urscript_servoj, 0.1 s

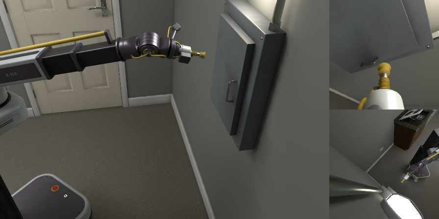R joints 64 105 110 136 24 -32 -97, 476 -775 1332, 61 -75 -24, -8 -37 93, 40. Torso joints 692. Camera -358 -1187 1816, 65 45 -62, 57 -82 0
servoj([1.1158, 1.8317, 0.110, 0.136, 0.4268, -0.5544, -1.6966])
rq_move(0)
set_torso([0.692])

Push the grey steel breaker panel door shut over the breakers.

servoj([1.1205, 1.8378, 0.105, 0.131, 0.4301, -0.5623, -1.6996])
